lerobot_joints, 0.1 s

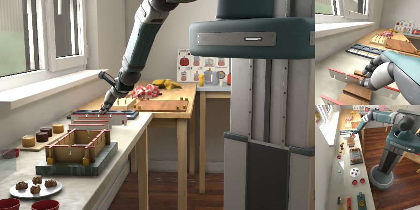R joints 101 86 55 -14 48, -51 -762 78, 36 -47 -81, -73 -68 6, 12, tips 15 34 125, 21 60 126, 4 61 126. Torso joints 836. Base. Camera 849 615 356, -65 -75 -16, -76 65 -1
{"j1.pos": 100.9, "j2.pos": 86.3, "j3.pos": 55.4, "j4.pos": -14.3, "j5.pos": 47.6, "grip.pos": 12, "thumb_x.pos": 14.6, "thumb_y.pos": 33.5, "thumb_z.pos": 124.7, "index_x.pos": 21.3, "index_y.pos": 60.0, "index_z.pos": 125.5, "middle_x.pos": 3.6, "middle_y.pos": 60.7, "middle_z.pos": 125.7, "t1.pos": 836.5, "forward.pos": 0.0, "left.pos": 0.0, "turn_left.pos": 0.0}

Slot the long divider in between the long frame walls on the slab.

{"j1.pos": 101.1, "j2.pos": 88.5, "j3.pos": 53.0, "j4.pos": -14.2, "j5.pos": 47.1, "grip.pos": 10, "thumb_x.pos": 15.1, "thumb_y.pos": 36.4, "thumb_z.pos": 124.7, "index_x.pos": 21.3, "index_y.pos": 57.1, "index_z.pos": 125.6, "middle_x.pos": 4.1, "middle_y.pos": 57.7, "middle_z.pos": 125.7, "t1.pos": 836.5, "forward.pos": 0.0, "left.pos": 0.0, "turn_left.pos": 0.0}
